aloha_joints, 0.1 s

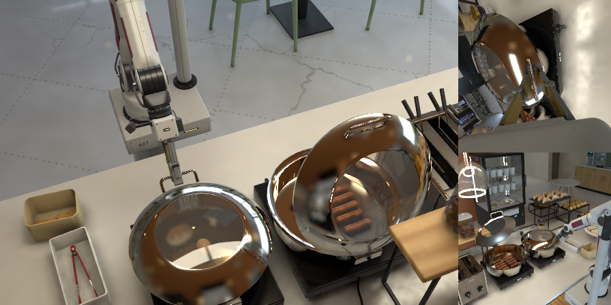R joints 2 -2 129 2 19 87, 490 -14 221, 55 -1 -83, -83 -1 -55, 27. Camera 1410 -172 1390, -62 21 -76, 35 94 -2
[0.035, -0.029, 2.253, 0.027, 0.332, 1.512, 0.19]

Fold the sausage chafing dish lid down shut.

[0.034, -0.044, 2.252, 0.024, 0.347, 1.514, 0.19]
